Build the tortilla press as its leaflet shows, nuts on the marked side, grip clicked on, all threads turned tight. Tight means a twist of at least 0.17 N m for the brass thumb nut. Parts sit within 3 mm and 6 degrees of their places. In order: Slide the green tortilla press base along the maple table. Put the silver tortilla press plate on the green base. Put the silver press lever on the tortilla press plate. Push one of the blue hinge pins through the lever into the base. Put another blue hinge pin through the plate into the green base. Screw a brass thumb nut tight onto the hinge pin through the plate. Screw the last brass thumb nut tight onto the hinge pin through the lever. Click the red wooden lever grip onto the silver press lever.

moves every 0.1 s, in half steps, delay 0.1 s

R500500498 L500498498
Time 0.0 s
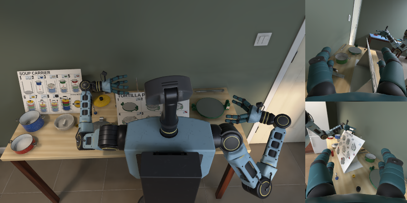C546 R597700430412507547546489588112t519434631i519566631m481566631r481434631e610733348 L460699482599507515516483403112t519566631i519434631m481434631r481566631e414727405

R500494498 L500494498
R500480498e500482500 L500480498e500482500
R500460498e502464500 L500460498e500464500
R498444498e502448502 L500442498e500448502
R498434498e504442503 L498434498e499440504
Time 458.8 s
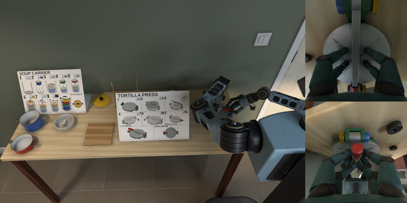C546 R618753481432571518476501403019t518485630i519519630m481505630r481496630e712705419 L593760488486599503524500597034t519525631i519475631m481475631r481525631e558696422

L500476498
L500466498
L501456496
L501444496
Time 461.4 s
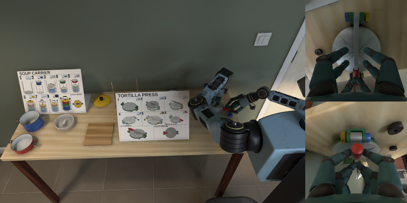C546 R618753482432571516477501403019t518485630i519519630m481505630r481496630e711705420 L593745488486599503524500597034t519525631i519475631m481475631r481525631e555691424

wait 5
Rt500514494i500478490m500480488r500520488
Rt501500500i500501500m500499500r500499500
Rt500498500i500502500m500502500r500498500
R500498498t500496500i500504500m500504500r500496500
Rt500489500i500510500m500516500r500485500
Rt500485500i500516500m500520500r500479500
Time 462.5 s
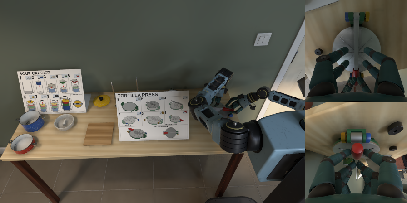C546 R619753482432571516477501403026t518481630i519523630m481508630r481492630e711705420 L593745488486599503524500597034t519525631i519475631m481475631r481525631e555691424

Rt500491501i500511501m500518501r500481501
Ri500503500
Ri500495500m500506500
Rt500501500i500494500m500503500
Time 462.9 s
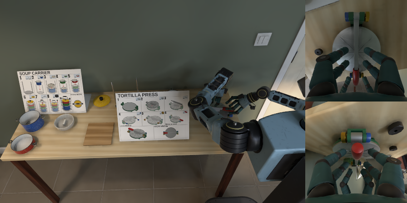C546 R618753482432571516477501403048t519470631i519534631m481527631r481473631e711705420 L593745488486599503524500597034t519525631i519475631m481475631r481525631e555691424

hold
Rr500499500
hold
R503496496
R507492495
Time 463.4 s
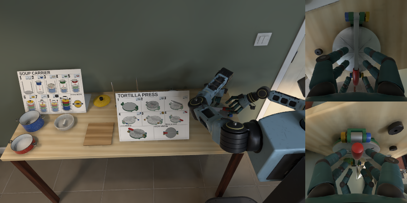C546 R618753482432571516477501403042t519471631i519529631m481529631r481471631e711705420 L593745488486599503524500597034t519525631i519475631m481475631r481525631e555691424

R511488496
R515482495
R524474493
R531466490
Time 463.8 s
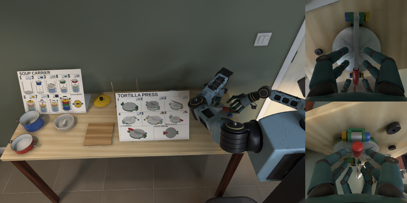C546 R620751481432571517477501403042t519471631i519529631m481529631r481471631e713704419 L593745488486599503524500597034t519525631i519475631m481475631r481525631e555691424

R539458487
R539460487
R533466490
R522476492
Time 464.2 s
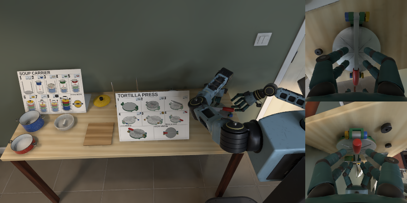C546 R626745480432571517477501403042t519471631i519529631m481529631r481471631e719702418 L593745488486599503524500597034t519525631i519475631m481475631r481525631e555691424

R511486496
hold
hold
R500498498
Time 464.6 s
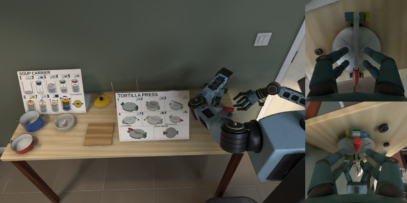C546 R628743479432571516477501403042t519471631i519529631m481529631r481471631e721701417 L593745488486599503524500597034t519525631i519475631m481475631r481525631e555691424

hold
hold
hold
hold
